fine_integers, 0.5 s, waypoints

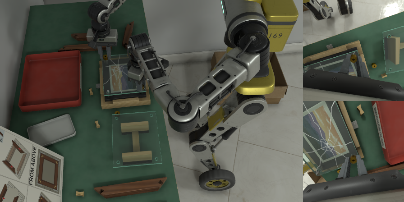R 548 1 934, 0 0 -100, 100 -3 0, 19. L 398 158 933, 0 0 -100, 40 92 0, 19. Base. Camera 359 918 1834, 0 -61 -80, -100 0 0
54764,131,93402,-22476,-21913,-60,1908,39819,15787,93327,6391,30742,28,1912,0,0,0

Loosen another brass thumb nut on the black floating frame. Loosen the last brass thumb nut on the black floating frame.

54761,136,93296,-6786,-30662,-68,0,39841,15773,93224,-11458,29245,38,0,-5,-1,-1
